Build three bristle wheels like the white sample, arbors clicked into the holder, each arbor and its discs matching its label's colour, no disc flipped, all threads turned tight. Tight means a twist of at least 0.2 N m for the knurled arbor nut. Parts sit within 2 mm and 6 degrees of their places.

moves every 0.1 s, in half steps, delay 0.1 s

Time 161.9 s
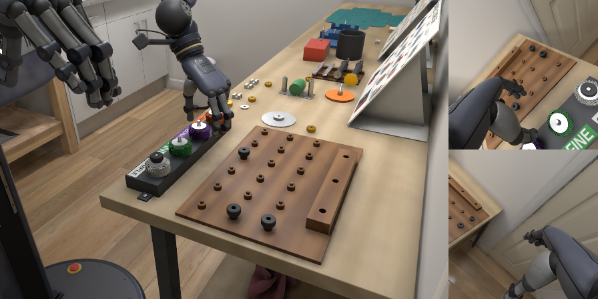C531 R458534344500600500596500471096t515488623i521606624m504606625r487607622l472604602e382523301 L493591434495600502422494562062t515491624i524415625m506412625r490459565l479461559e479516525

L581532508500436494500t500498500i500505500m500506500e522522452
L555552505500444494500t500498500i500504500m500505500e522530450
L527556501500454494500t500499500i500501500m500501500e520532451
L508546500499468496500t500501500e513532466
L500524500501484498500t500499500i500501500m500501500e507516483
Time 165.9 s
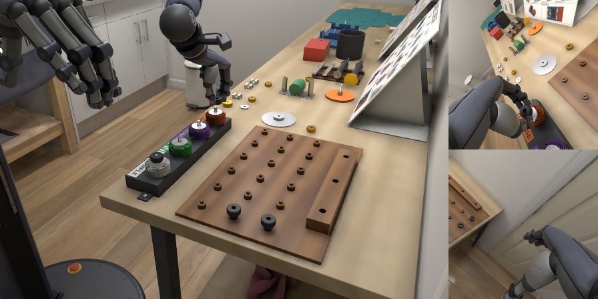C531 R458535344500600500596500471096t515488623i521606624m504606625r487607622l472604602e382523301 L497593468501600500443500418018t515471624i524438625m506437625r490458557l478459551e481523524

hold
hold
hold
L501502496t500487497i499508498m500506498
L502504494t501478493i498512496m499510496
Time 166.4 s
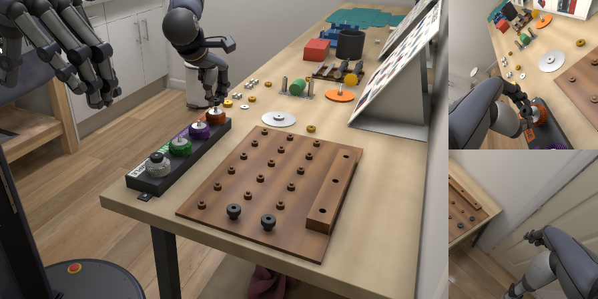C531 R458535344500600500596500471096t515488623i521606624m504606625r487607622l472604602e382523301 L496594470500600500448500415018t515471624i524438625m506437625r490458557l478459551e481524524

L501510496t502474491i498514495m499513495
L500512500t503474490i497514495
L499512502t503475491r500499499
L500510500500502500500t503476492m500512495l500499499
L498510499500512500500t503477492i498513495m500511495
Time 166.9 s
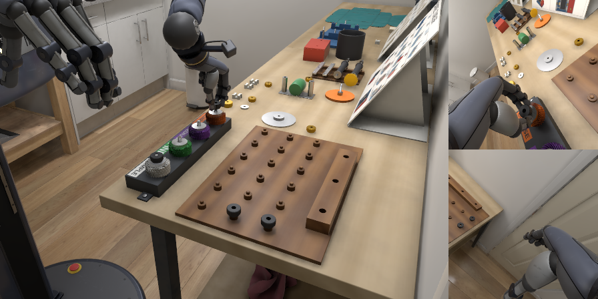C531 R458535344500600500596500471096t515488623i521606624m504606625r487607622l472604602e382523301 L496596469500600500448500415016t514470624i524439625m505438625r490457556l478459551e481525523

L498510501500528500500t503479493i498512496m500510496e494490515
L498510501498560501500t502480494i498511497m500508497e481484538
L498510501499590502500t502481494i498510497e466490561
L498506499500606500500e452490584
L498500499498608499500t502483495i499510497m500508497
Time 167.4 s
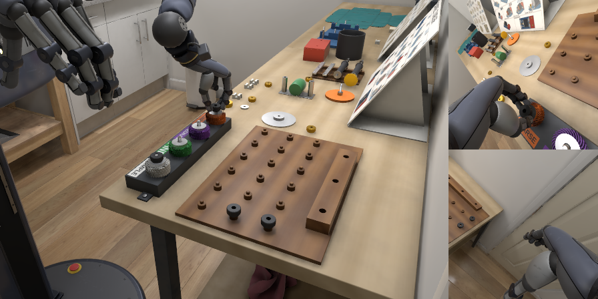C531 R458535344500600500596500471096t515488623i521606624m504606625r487607622l472604602e382523301 L496598470499600501413500451017t515470624i524439626m505437625r490457556l478458551e478523531

L496498499498608499500t501485495i499509497
L496498499500608500500m501507497e417500591
L498500499500600500500t501486496
L498500501499592502500
L496500501498582501500t502483495i498509497m500508497
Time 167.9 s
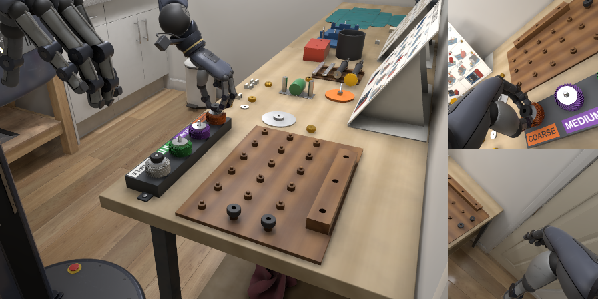C531 R458535344500600500596500471096t515488623i521606624m504606625r487607622l472604602e382523301 L496598470500600501410499543017t514470624i524439625m506437625r490457556l478458551e459522554

L496500501498570499500i498510497m499509497
L498498501498560499500e488484505
L498500499499558502500e501484498
L498500499499558502500e502504499
L499500502500558500500t502485496i498509497m500508497e504518499
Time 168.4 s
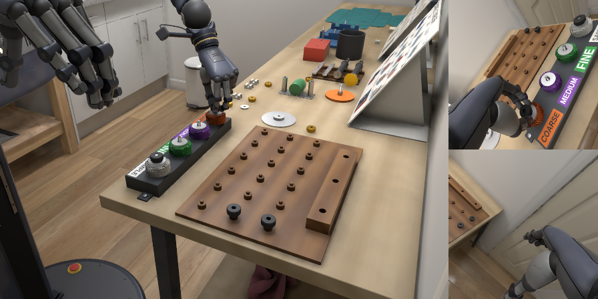C531 R458535344500600500596500471096t515488623i521606624m504606625r487607622l472604602e382523301 L496598470500600500451500587017t515470624i524439626m506437625r490457556l478458551e452521558

L499498502500560500500e509522496
L499500502502562501500t501487496m500507497
L498500501500574500500i498509497
L499498502500586500500t500489496i498508497m500506497
L499498502500596500500
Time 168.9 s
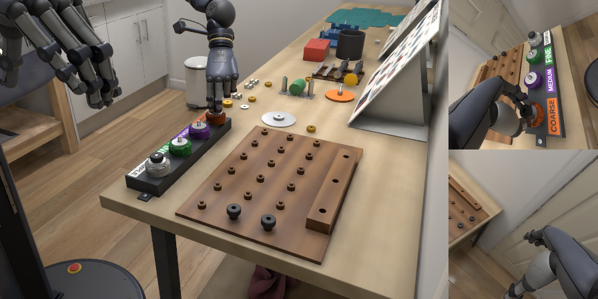C531 R458535344500600500596500471096t515488623i521606624m504606625r487607622l472604602e382523301 L496598470500600500509500600017t515470624i524438626m505437625r490457556l478458551e457525556

L500498500500604500500t501486496i499510497m500507497
L502498501500608500500t502480494i498512496m500510496
L502498501500608500500t502476492i498514495m500512495e562498424
L502498501500608500500t502477492
L502498501500608500500t502479493m500511496e551492419
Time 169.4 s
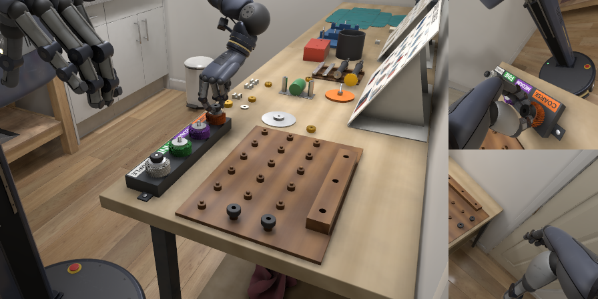C531 R458535344500600500596500471096t515488623i521606624m504606625r487607622l472604602e382523301 L496598470500600500587500550016t515469624i524438625m505437625r490457556l478458551e472527540

L502498501502608501500t501481494i497512496m500510496
L502498499502608499500t501482494m500509496
L502498499501608498500t501484495i498511496m500508496e528490437
L501498498500606500500t501486496i498510497
L501498498500576500500m501508497
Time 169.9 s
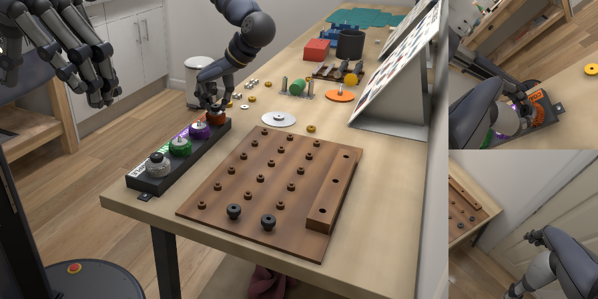C531 R458534344500600500596500471096t515488623i521606624m504606625r487607622l472604602e382522301 L496598470499600500589500454017t515470624i524438626m505437625r490457556l478458551e482526521

L501498498501534498500t500486496
L502498501501508498500m500507497
L502498501t499487497
Lt500489497i499509497m500507497
L501498498501496498500t500495499i500504499m500503499
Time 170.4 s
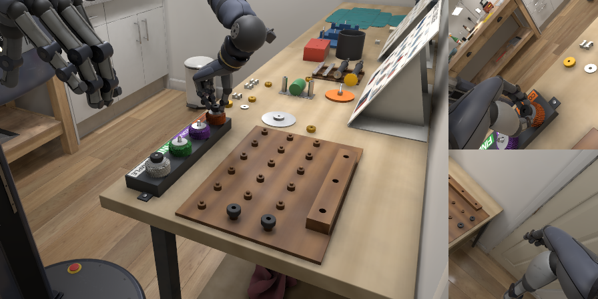C531 R458535344500600500596500471096t515488623i521606624m504606625r487607622l472604602e382522301 L496598470499600500575501434017t515470624i524438626m506437625r490457556l478458551e484525517

L498498499501488498500t501500500i500499500m501500500
L498498499499458498500t501502500i499498500m500498500e493498519
L498498499498420499500t500503500i499497500m500497500
L498498499500396500500t500504500i499497500m500496500e480508549
L499500502500392500500i500498500m500497500
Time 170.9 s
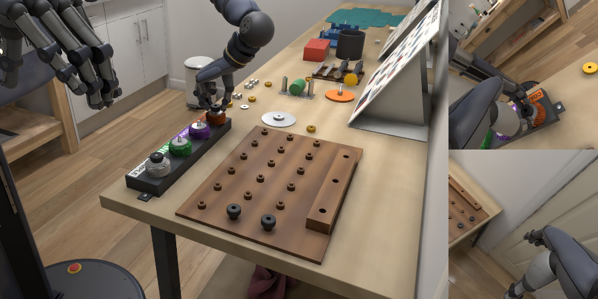C531 R458535344500600500596500471096t515488623i521606624m504606625r487607622l472604602e382523301 L496598470500600500595500469024t515473625i524434626m506434626r490457556l478458551e483525520

L499500502500392500500i500497500r500501501l500500501e464502571
L499500502498390499500t500500499r500502504l501502503
L500500500498390499500t500499500l501503504
L498500501500390500500r500501506l500501503e440500581
L498500501500392500500i500501499l500501502
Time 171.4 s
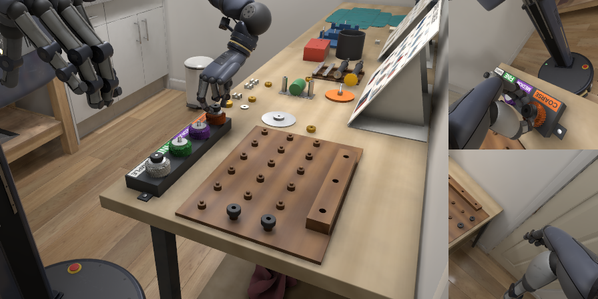C531 R458535344500600500596500471096t515488623i521606624m504606625r487607622l472604602e382523301 L496598470500600500577500564028t515475624i524431626m506432626r490459560l478460554e473527539

L499500502501392498500r500500504l500500502
L498502501499400498500e436496559
L498500499499410498500r500500502l501500502
L498500499500418500500
L498500499500426500500r500501501l500500502
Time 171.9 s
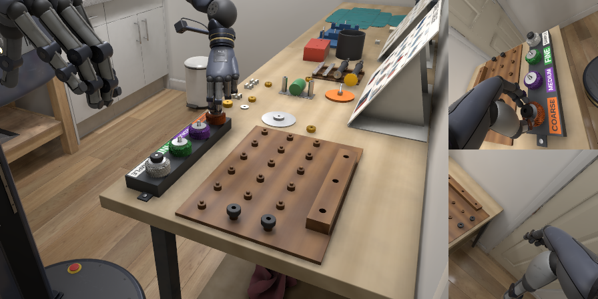C531 R458535344500600500596500471096t515488623i521606624m504606625r487607622l472604602e382523301 L496598470500600501496499600027t515474625i524432625m506432626r490459565l479461557e457526555

L498500499500432500500r500501501l500500502
L499500498500434500500
L500500500500432500500e489514509
L500500500500430500500
L502500501500430500500
